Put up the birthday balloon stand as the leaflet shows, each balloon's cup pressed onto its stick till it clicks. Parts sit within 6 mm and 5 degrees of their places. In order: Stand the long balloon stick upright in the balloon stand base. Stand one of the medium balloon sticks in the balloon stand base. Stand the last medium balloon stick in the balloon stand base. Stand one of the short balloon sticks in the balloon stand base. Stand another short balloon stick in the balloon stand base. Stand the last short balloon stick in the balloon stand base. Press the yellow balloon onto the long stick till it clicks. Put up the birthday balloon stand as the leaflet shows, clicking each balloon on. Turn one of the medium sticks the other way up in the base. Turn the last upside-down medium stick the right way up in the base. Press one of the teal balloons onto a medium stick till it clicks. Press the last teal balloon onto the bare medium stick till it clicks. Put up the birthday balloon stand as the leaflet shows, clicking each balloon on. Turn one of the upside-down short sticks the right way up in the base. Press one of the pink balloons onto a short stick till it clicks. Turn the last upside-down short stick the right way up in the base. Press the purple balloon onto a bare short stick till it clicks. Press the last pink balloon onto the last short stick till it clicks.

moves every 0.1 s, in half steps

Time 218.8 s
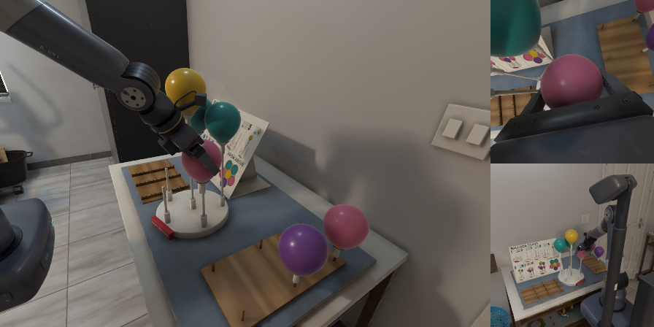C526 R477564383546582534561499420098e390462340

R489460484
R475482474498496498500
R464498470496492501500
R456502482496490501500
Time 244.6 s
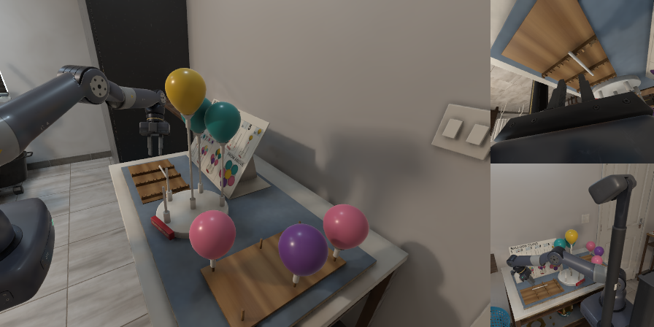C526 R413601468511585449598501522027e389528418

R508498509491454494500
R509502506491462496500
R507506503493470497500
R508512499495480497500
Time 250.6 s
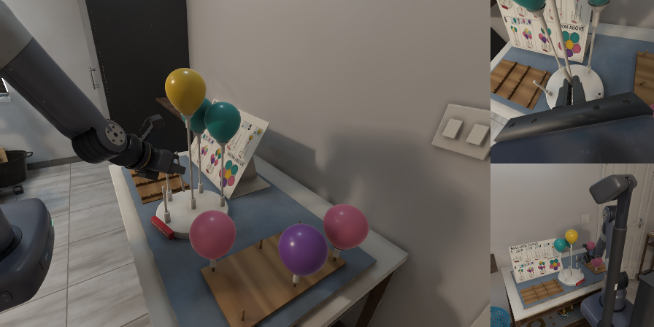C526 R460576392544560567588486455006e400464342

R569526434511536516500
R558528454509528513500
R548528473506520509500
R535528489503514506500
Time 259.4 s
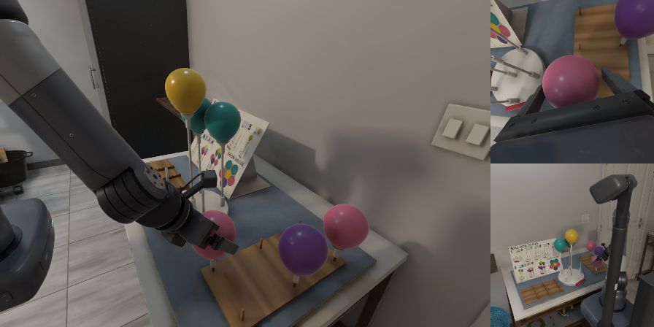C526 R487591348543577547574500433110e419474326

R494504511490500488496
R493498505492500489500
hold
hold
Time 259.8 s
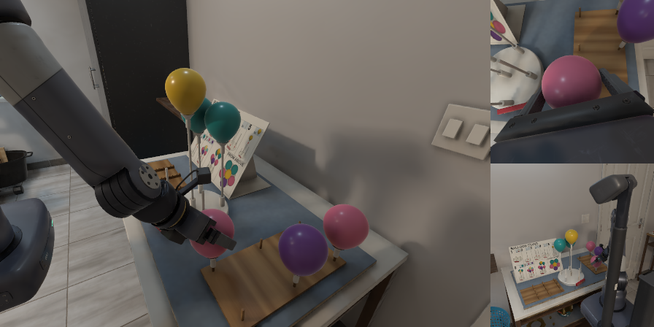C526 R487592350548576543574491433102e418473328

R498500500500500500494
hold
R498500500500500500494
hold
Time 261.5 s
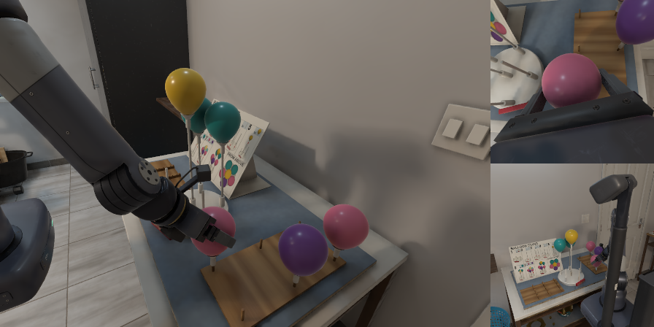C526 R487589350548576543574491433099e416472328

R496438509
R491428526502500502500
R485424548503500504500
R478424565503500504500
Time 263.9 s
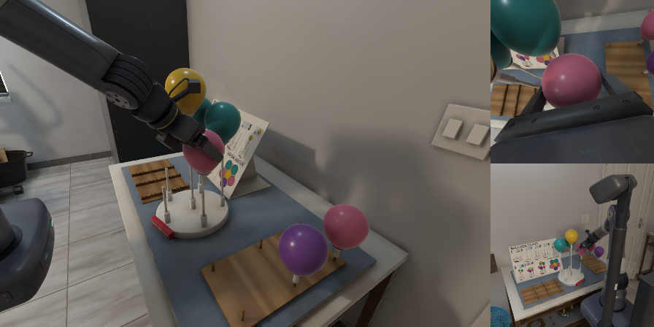C526 R478558383547574548573497432099e387461337

R493508495
R493508497
R495508497
R498510498
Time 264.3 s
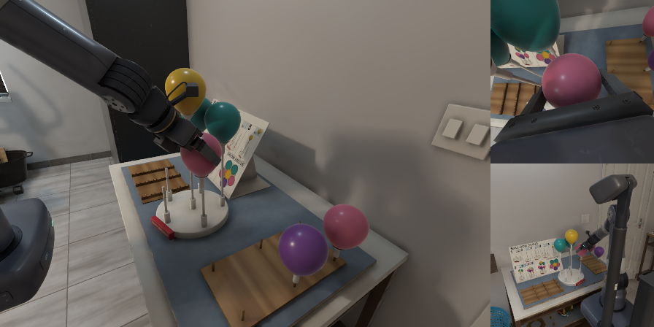C526 R476560383547574548573498432099e387461337

R500512498
R500510500
R502506502
R503506504
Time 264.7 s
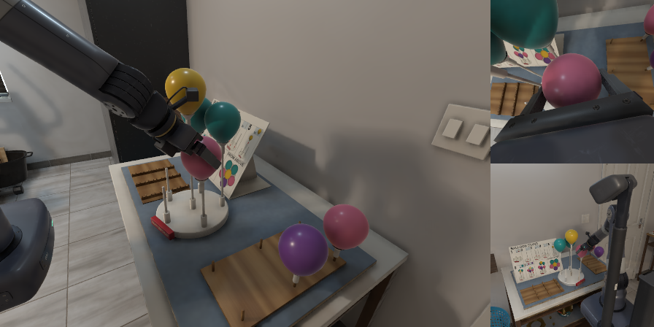C526 R477562383547574548573498432099e389461338

R503504504
R502504502
R502504502
R502506500
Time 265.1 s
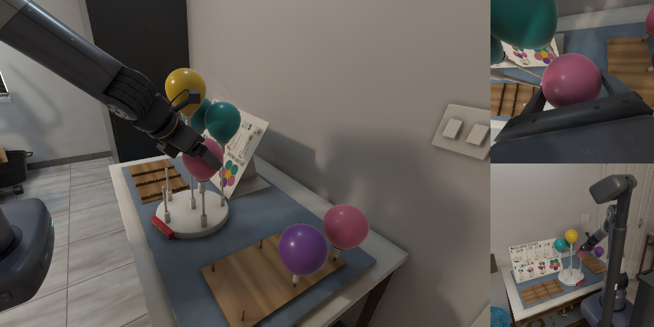C526 R477563384547574548573498432099e390462338

R500508498
R497510496
R497510496
R498510498
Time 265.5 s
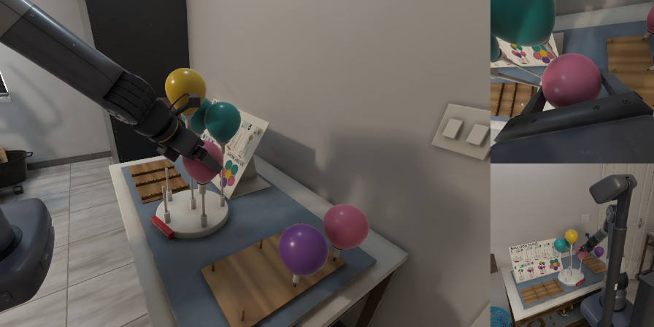C526 R477565383547574548573498432099e392462338

R500510500
R500510500
R500500498
hold
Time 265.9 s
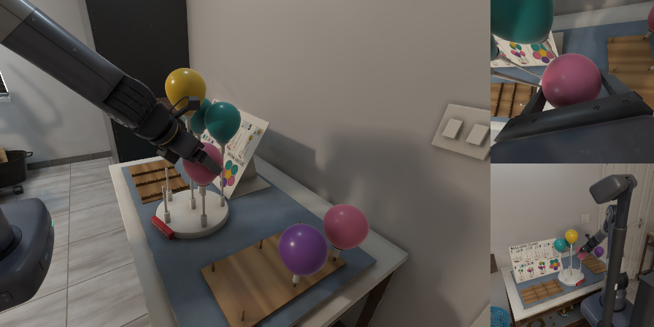C526 R477566383547574548573498432099e393462339

R500500500
hold
hold
hold
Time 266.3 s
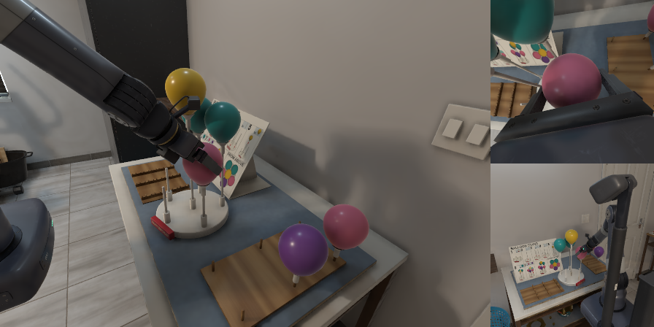C526 R477566383547574548573498432099e393462339

R500500500500500500512
hold
hold
hold
R500498498
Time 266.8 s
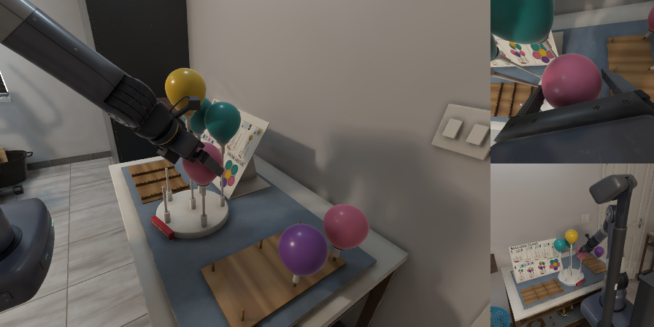C526 R477566384547574548573498432110e393462339

R492488491
R482474481
R470456471
R463446464
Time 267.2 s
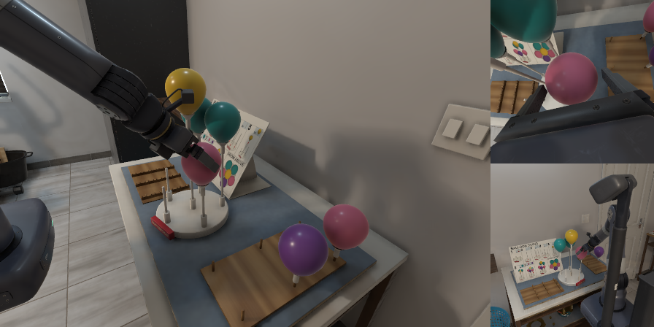C526 R474561380547574548573497432110e385460336

R458450469498504502500
R455462480493508503500
R453486497489514504500
R454508513487518505500
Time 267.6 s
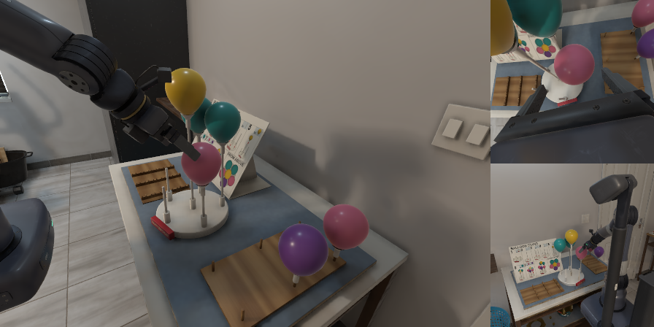C526 R464553376548577542569496428110e369459332

R455520523487520505494
R457526529490520502500
R457534531494518501494
R460540534496518501500
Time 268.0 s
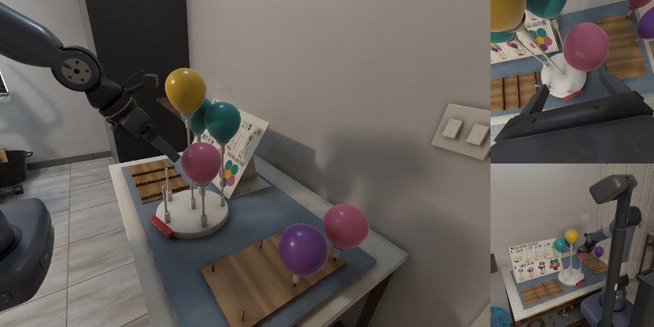C526 R454559382552580529559491420099e367459331

R462540536498516500494
R462542538500514500500
R462546538502512500494
R463548540504512497500
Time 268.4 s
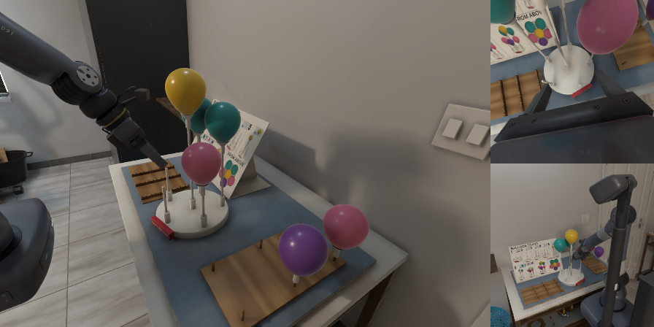C526 R446568390554581523550491414087e373459336

R465548539507510495494
R466548537509510494500
R467550539511508494494
R471552538513508491500
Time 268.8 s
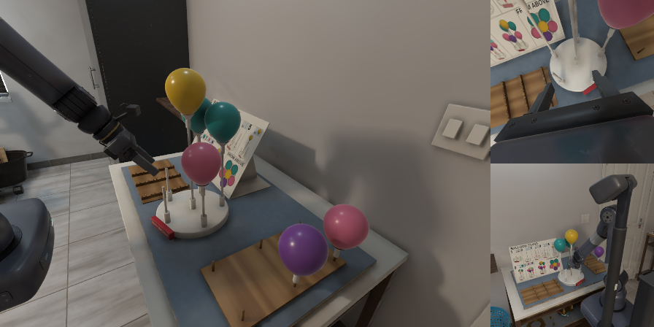C526 R438579399559577523544493411075e380461349

R475552537515506491494
R486546533515502493500
R495540525513500495494
R505532517
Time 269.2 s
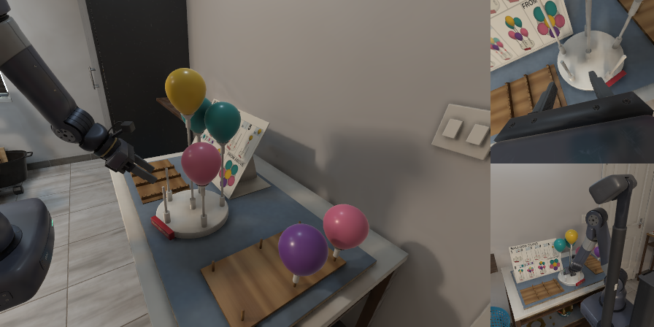C526 R434589406564572528542499409063e386467366

R510522510504500499494
R509510504
R504502499500500500494
R502498498500500500500
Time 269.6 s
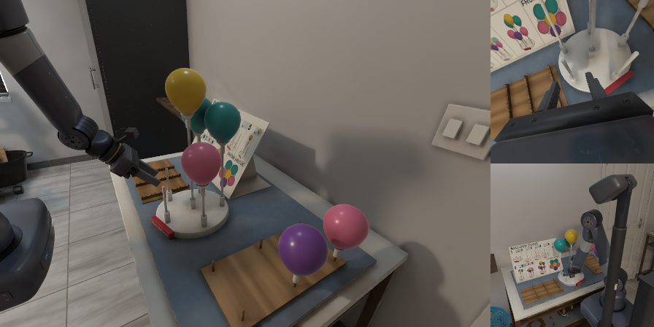C526 R436593408564571529542500409053e388469370

R502498498500500500494
hold
R500500498500500500494
hold
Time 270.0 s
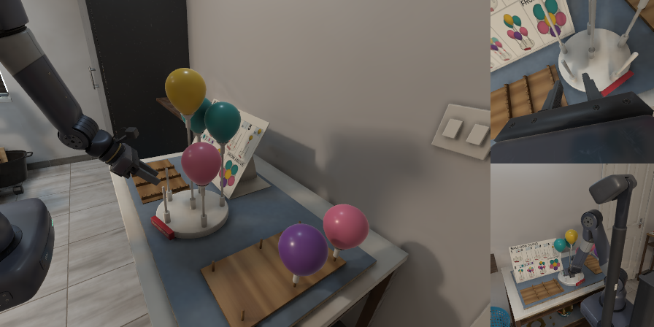C526 R436593408564571529542500409039e388469370

R500500498500500500494
hold
R500498498502500500494
hold
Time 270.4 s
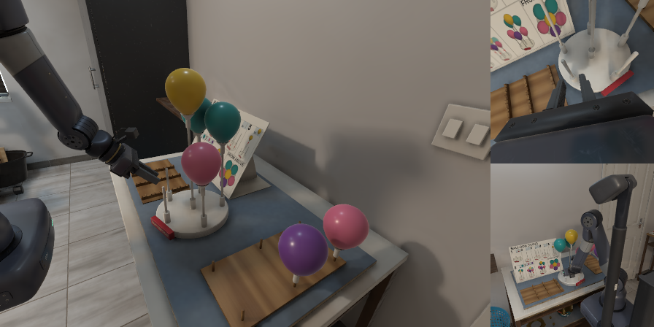C526 R436593408564571529542500409027e388469370

R504502499500500500495
R511516506
R521530514
R528538517500500502500
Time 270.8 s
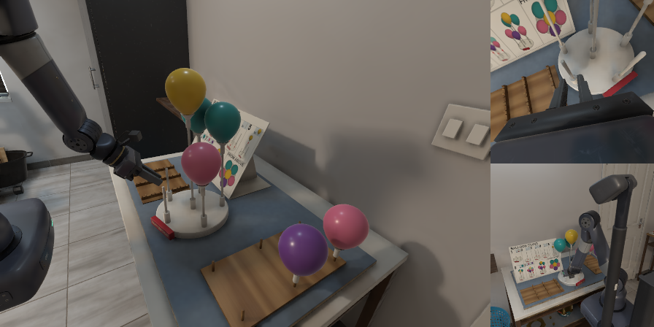C526 R438596409564571529542500409022e391472374

R527536515
R522528510
R516518507
R509508502
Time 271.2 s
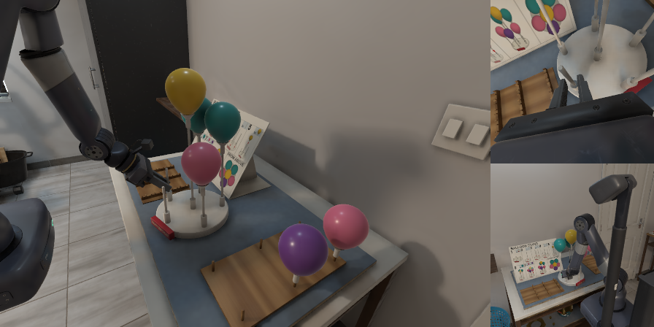C526 R443602412564571529541500409022e397478380

hold
hold
R500500498500500500478
R500500498
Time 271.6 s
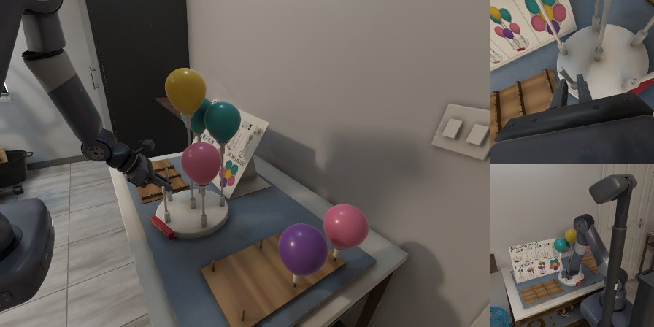C526 R443603412564571529542500409016e397478380

hold
hold
R500498498
hold
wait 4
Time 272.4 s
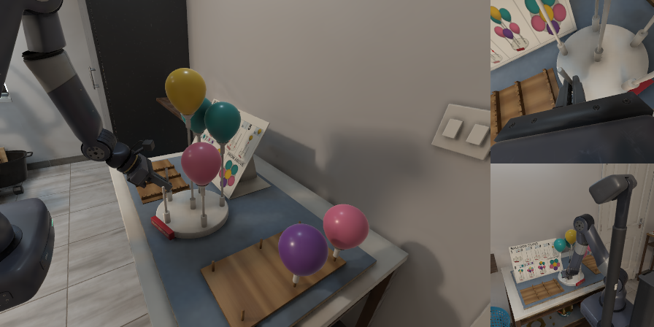C526 R443603412564571529542500409006e397478380

R500480498
R500462498
R498448498
R496446499498498500500
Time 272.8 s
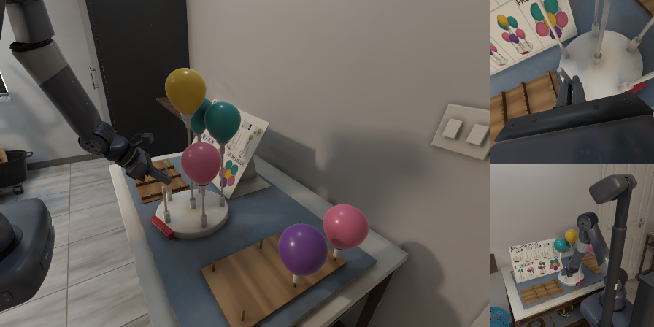C526 R443598412564571529542500409006e394473374

R491458504491494498500
R484478511481488497500
R480498524469480498500
R478510533461474497500
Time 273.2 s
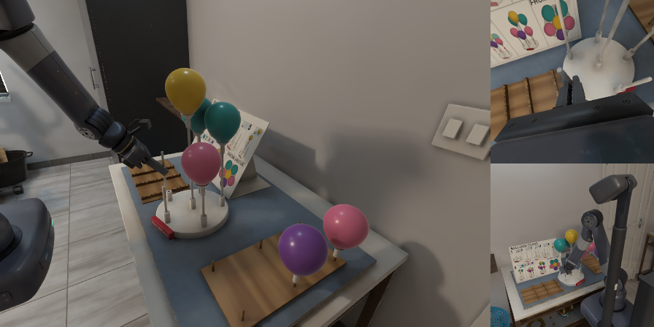C526 R440591415562574525549488414006e389469370

R475518539453470499500
R474522544447466500500
R474522546443466503500
R474520546442464507500
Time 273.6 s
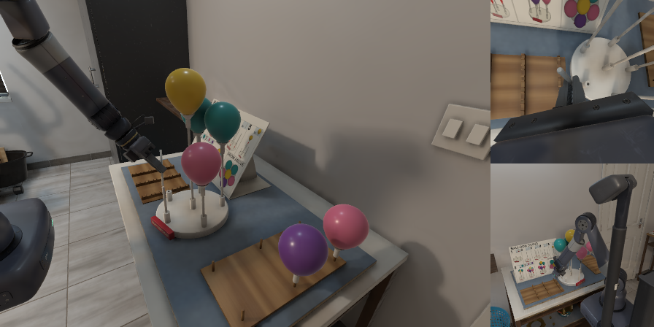C526 R435595425559580510567459438006e386474379

R472520544443464511500
R471518542444466515500
R473516542444466517500
R475514539445466519500
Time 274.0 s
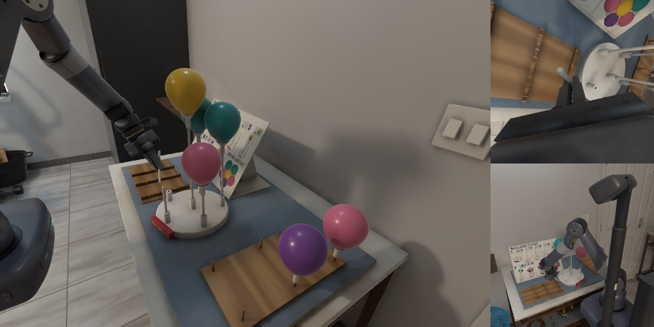C526 R429599435551586489583448477006e385482391

R475512539443466521500
R477510539445466523500
R477512539446466525500
R478514537448468524500
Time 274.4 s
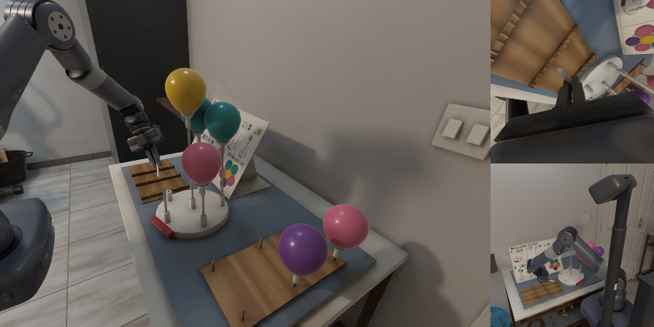C526 R423602444542584465591463519006e385495403

R480514532452470523500
R483514530455472523500
R486518525461476520500
R487524519468480516500
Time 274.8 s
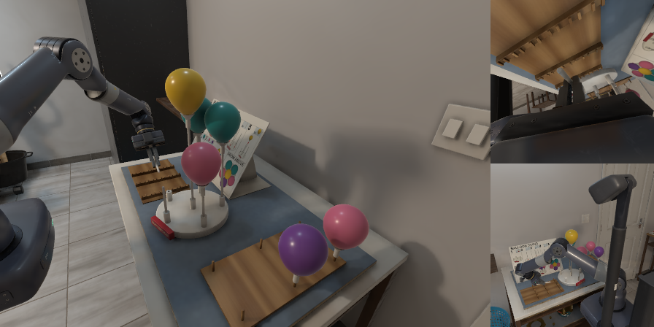C526 R420605450538576448589486544006e385513414

R492536512480486510500
R495548505487490507500
R498544500
R500532498
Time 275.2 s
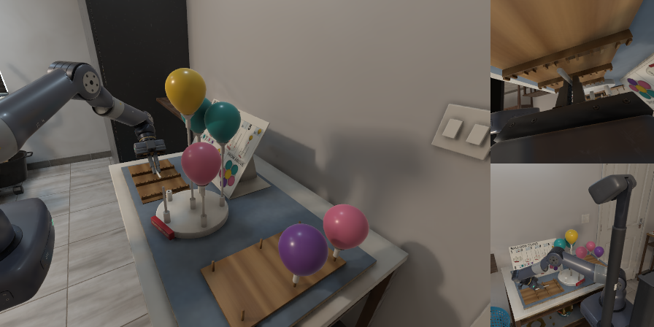C526 R418615453538570440584500554006e384526419

R500516498
hold
hold
hold
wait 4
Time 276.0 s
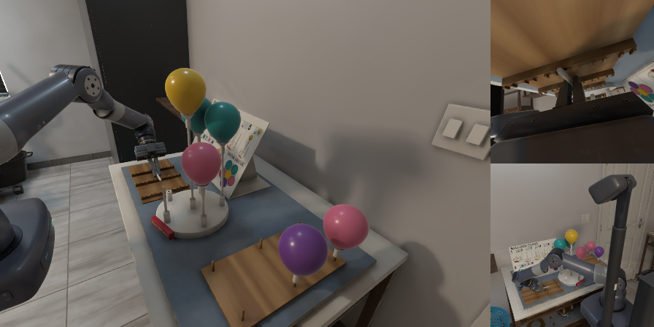C526 R418617453538571440584500553006e384527419

R500498498500500500520
hold
hold
hold
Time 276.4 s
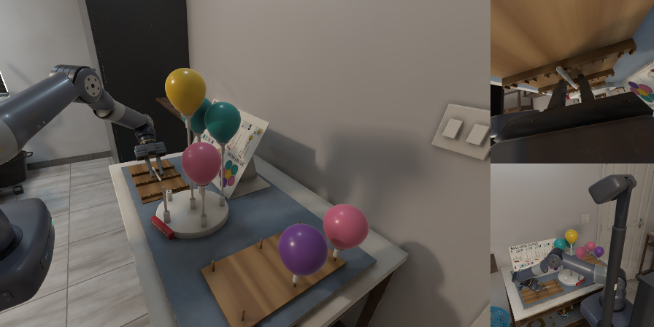C526 R418617453538571440584500554026e384527419

R498498498
R491486508
R485472519500502500500
R480464524502510502500
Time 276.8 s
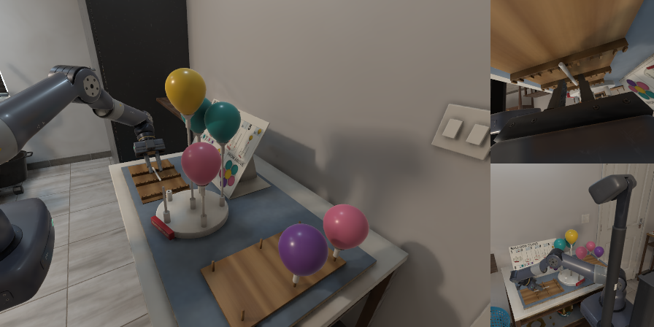C526 R416614455538571440585500553026e383527419

R479466518506520501500
R481474506509530502500
R482482493511540502500
R485488487513550504500
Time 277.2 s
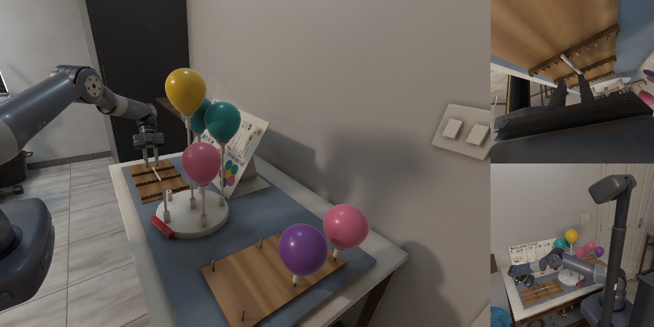C526 R412609457520576438596498529026e385527419

R484492483513560504500
R486496480513562504500
R486496480513564504500
R486496480511564504500
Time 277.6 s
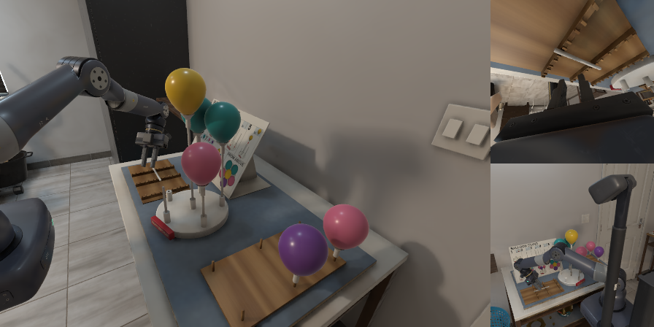C526 R409608454490582443598500483026e393521415

R489498484509564504500
R489498486507564505500
R491498485507564505500
R491498487507566505500
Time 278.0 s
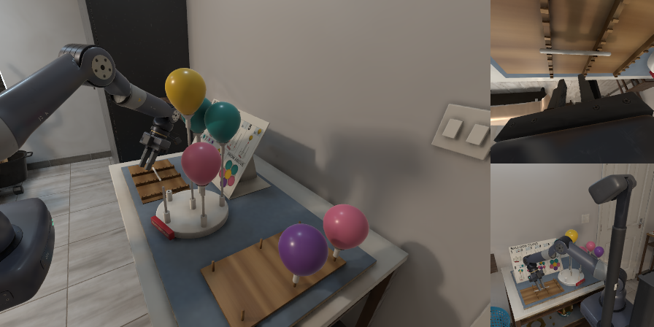C526 R407608451463583459579506439026e400514410

R494498489507566505500
R496498489505564505500
R496498491505564503500
R497498493505564503500
